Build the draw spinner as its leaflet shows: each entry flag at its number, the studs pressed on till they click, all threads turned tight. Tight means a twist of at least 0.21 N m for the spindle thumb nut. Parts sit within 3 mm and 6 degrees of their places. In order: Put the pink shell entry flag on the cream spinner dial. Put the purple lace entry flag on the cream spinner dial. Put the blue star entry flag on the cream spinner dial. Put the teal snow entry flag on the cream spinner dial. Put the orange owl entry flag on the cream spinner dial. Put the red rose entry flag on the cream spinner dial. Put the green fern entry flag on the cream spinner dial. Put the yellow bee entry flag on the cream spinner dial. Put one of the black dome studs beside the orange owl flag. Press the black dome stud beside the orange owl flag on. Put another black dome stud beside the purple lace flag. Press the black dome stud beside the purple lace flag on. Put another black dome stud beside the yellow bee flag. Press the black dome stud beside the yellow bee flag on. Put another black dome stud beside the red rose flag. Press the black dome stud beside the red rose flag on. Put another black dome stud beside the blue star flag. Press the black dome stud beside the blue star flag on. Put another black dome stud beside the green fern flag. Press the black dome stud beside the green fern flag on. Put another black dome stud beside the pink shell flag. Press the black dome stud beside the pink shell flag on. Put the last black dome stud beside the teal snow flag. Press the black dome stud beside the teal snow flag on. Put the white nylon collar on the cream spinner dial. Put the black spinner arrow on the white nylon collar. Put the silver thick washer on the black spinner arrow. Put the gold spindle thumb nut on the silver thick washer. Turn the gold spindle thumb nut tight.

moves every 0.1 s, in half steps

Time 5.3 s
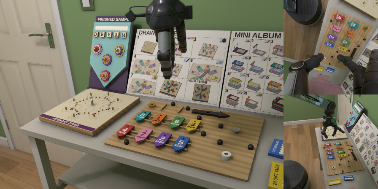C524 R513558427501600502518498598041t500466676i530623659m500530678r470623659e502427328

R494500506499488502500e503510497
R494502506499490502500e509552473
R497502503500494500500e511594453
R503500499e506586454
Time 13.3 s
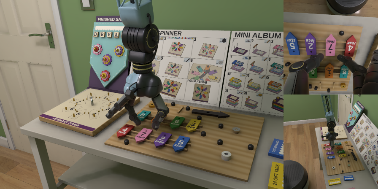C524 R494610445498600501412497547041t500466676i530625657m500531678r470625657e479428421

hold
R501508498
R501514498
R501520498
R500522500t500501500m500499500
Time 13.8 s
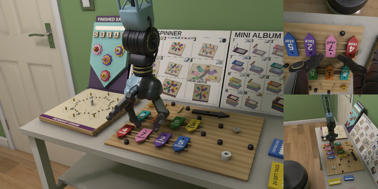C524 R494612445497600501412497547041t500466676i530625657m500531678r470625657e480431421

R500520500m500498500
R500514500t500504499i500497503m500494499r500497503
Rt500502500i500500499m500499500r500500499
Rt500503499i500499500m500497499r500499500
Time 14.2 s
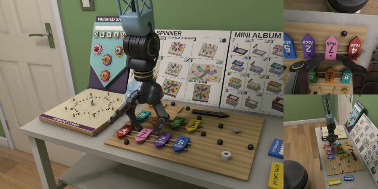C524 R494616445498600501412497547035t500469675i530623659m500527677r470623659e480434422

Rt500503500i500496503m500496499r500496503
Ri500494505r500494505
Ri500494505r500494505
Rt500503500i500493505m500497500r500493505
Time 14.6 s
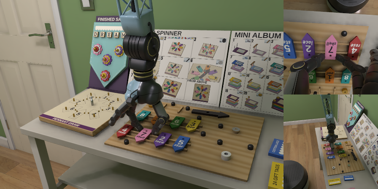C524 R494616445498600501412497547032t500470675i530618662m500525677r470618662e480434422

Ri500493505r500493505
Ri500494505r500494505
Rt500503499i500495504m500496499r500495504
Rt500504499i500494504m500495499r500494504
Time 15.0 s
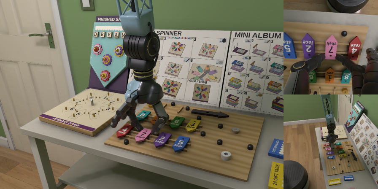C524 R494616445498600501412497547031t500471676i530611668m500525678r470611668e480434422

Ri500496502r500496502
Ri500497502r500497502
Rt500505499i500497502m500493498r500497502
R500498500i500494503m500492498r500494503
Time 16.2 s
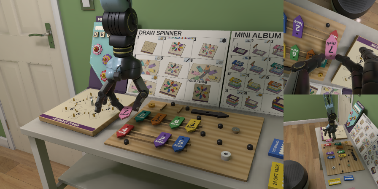C524 R479600458497600501402497520030t500471676i530596676m500524678r470596676e468419430

R399496591500444500500
R400500588500444500500
R400500590500446500500
R398500589500446500500
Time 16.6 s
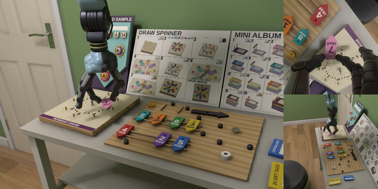C524 R454600480497600499404497473030t500472676i530595676m500524678r470595676e453420444

R398500589502444501500
R398498587502444501500
R400500588500446500500e438520543
R400504590500446500500
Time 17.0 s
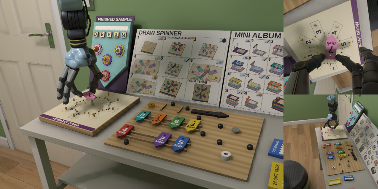C524 R432600499498600498423497436030t500472676i530595676m500524678r470595676e439423453

R401510586502448501500
R416524572502454501500
R438536556502464501500
R462540534502480501500
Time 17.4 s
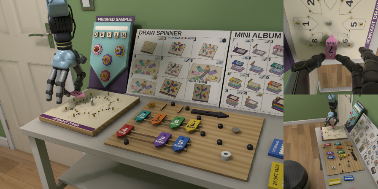C524 R416606513498600497447497415030t500472676i530595676m500524678r470595676e431433460

R485532514500492500500
R497516503
hold
R500498500
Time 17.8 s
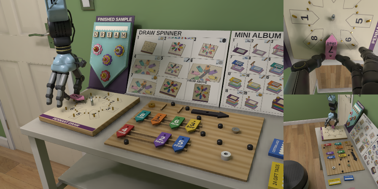C524 R415609514498600497448496414030t500472676i530595676m500524678r470595676e429438462

hold
hold
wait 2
R501502496503498503500
R504504495504494506500
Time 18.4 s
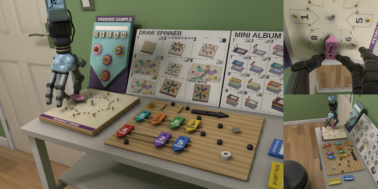C524 R415609514497600498449497414030t500472676i530595676m500524678r470595676e430438461

R504506493504496506500
R503508497504498506500
R500510500503500505500
R500508500
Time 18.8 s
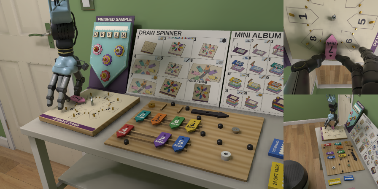C524 R415611513493600501451497413030t500472676i530595676m500525678r470595676e435439459

R500506500500500500500
R500502500
hold
hold
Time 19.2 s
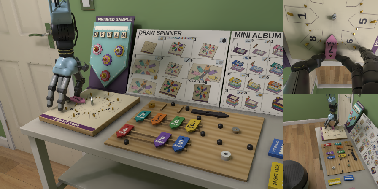C524 R415612513493600501451497413030t500472676i530595676m500525678r470595676e435440460

hold
hold
R501502498504500506500
R503504497507500511500t500504499m500494498
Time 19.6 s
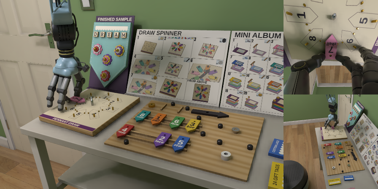C524 R415612513491600502451498413030t500472676i530595676m500525678r470595676e437440459

R505502497505500510500t500501500m500498500
Rt500499500m500501500
hold
Rt500498500
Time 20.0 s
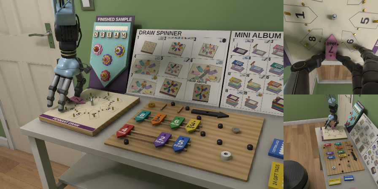C524 R415612513488599504451497413032t500471675i530595676m500526678r470595676e442441456

Rt500498500m500501500
Rt500496500m500503500
Rt500495500
Rt500495501
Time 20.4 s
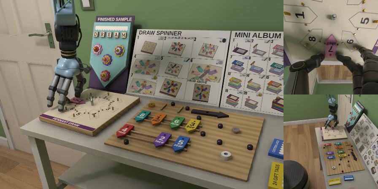C524 R415612513488599504451497413037t500468675i530595676m500529678r470595676e442441456

Rt500495501
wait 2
R500496500
R503484499500504500500
R509470497500510500500t500500501i500509496m500501500r500508496
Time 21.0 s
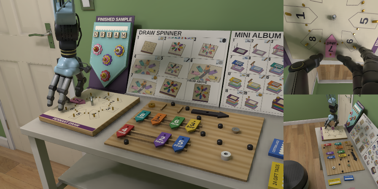C524 R416610513488599504450497414041t500465676i530595676m500529678r470595676e442440456

R528456486498532499500t500502500i500517491r500517491
R550452474498556499500i500520488m500501500r500520488
R565462466498574499500i500518487m500501500r500516489
R575478461498584499500i500513490r500513490
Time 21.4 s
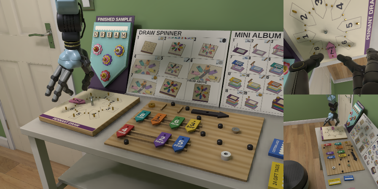C524 R423602509490599507427497432041t500466676i530612667m500530678r470612667e441428454

R578490460498590499500i500509493r500510492
R580496461496590499500i500505496
R580500461496590499500i500502498
R580500461496590499500
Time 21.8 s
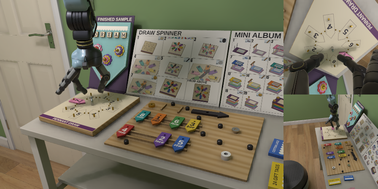C524 R443600500497599510400497502041t500466676i530624658m500531678r470624658e440422452

R580500461497590501500i500502498
R582498461497590501500
R582500459497590501500e503500499
R580500461497588501500
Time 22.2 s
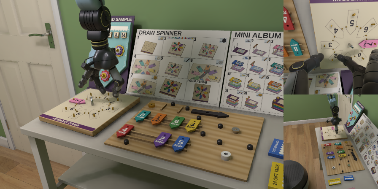C524 R461600491502600508424497565041t500466676i530623659m500531678r470624657e442421451

R577500462497588501500
R582500461497590501500
R582500461499590502500
R579500462499588502500
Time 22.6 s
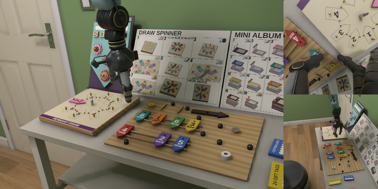C524 R478600483505600504482497598041t500466676i530623658m500531678r470624657e445423450

R580500461499588502500
R580500461499590502500
R580500461501590503500
R582500461501590503500e510526501
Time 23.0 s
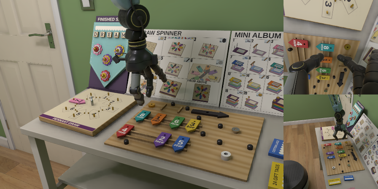C524 R493600476505600501541498591041t500466676i530623658m500531678r470624657e448427449

R582500459501590503500
R579500462502588501500
R582500461502588501500
R582502459502590501500
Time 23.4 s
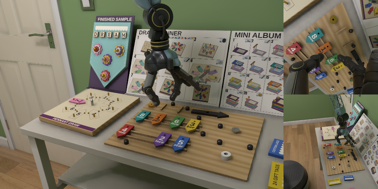C524 R513600467503600499593498537041t500466676i530623658m500531678r470624657e451434449

R581508459502590501500
R579514462503588499500
R572524464503580499500e521558494
R560536469503568499500e518566495
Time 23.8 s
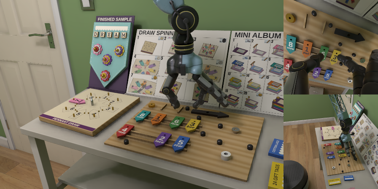C524 R531603458501600499596498473041t500466676i530623658m500531678r470624657e456445448

R538540481501544498500e514554494
R518534491501520498500e510536495
R505520497501506498500
hold
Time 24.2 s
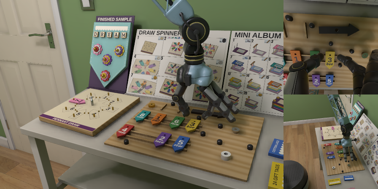C524 R536610456502600499588498453041t500466676i530623658m500531678r470624657e459454447

hold
hold
hold
R497500501
hold
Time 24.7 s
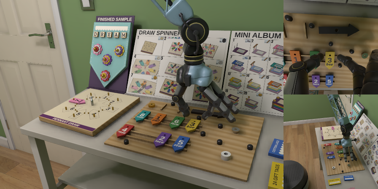C524 R536610456502600499588498453041t500466676i530623658m500531678r470624657e459454447

hold
hold
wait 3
R496486499500494500500
R495474496500486500500
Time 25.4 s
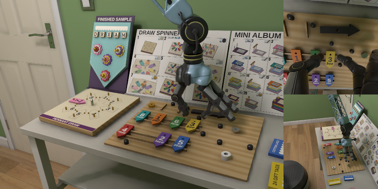C524 R535609456502600499590498456041t500466676i530623658m500531678r470624657e458453447

R489466494500466500500
R485468489500448500500
R482474486500432500500
R478480483498422499500
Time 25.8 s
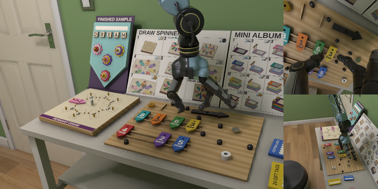C524 R532603453503600500600497497041t500466676i530623658m500531678r470624657e461442444

R475486481498418499500
R474490483500416500500
R475492481499416502500e531464462
R477494480499416502500e529470463
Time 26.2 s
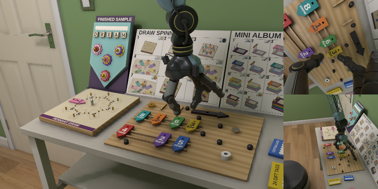C524 R527601450502600501586497550041t500466676i530623658m500531678r470624657e467432436

R476498482500414500500
R474498483500414500500
R475498481500416500500
R475500481500416500500
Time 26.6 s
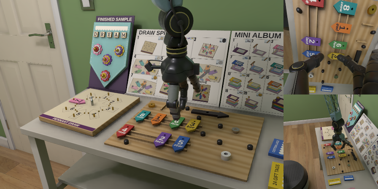C524 R521600446501600503531497595041t500466676i530623658m500531678r470624657e474426427

R476502484500416500500
R474504483497416501500
R475506481498414499500
R475508481500414500500
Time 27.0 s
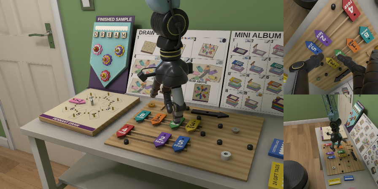C524 R515601442500600502467498594041t500466676i530623658m500531678r470624657e479424419

R476512484500416500500
R476516484500418500500
R477522486499426502500
R482528486499438502500
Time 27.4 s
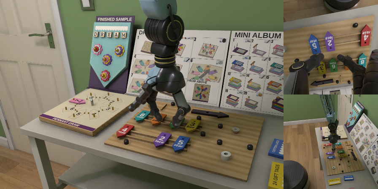C524 R510605439498600502420497560041t500466676i530623658m500531678r470624657e484425413

R489532490500458500500
R493530496500478500500
R496518501500492500500
R498506499500498500500
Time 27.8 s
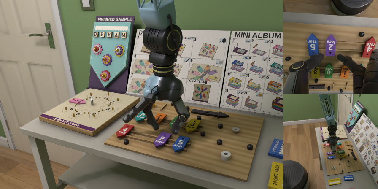C524 R509610438497600501411497546041t500466676i530623658m500531678r470624657e486430412

hold
hold
hold
R497506501
R497514501
